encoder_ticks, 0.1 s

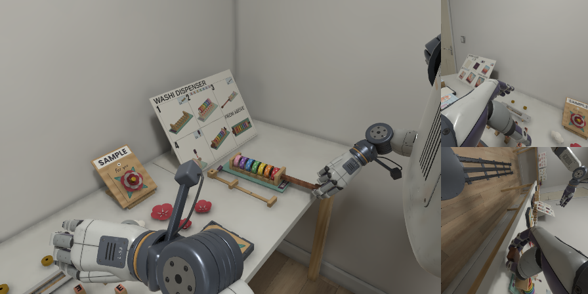R joints -48 18 33 118 88 -60 -130, 269 -365 32, 63 -9 -77, 18 98 2, 21, tips 15 28 124, 24 63 125, 5 64 125, -10 43 56, -22 42 51. L joints 2 23 -14 132 -4 -58 77, 539 170 254, 61 -50 -61, -77 -57 -30, 96, tips 15 12 123, 21 -106 124, 4 -106 125, -13 -107 122, -28 -104 102. Torso joints 760. Base. Camera 221 396 597, 39 -78 -50, -90 -43 -3
1505,2257,2424,3389,3046,1365,572,21,15,28,124,24,63,125,5,64,125,-10,43,56,-22,42,51,2066,2314,1883,3547,2006,1386,2929,96,15,12,123,21,-106,124,4,-106,125,-13,-107,122,-28,-104,102,760,0,0,2048

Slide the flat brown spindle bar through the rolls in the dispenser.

1580,2305,2394,3356,3018,1368,632,6,16,51,116,22,51,121,5,52,120,-10,43,56,-21,42,51,2066,2314,1883,3547,2007,1387,2929,96,15,12,123,21,-106,124,4,-106,125,-13,-107,122,-28,-104,102,760,0,0,2048
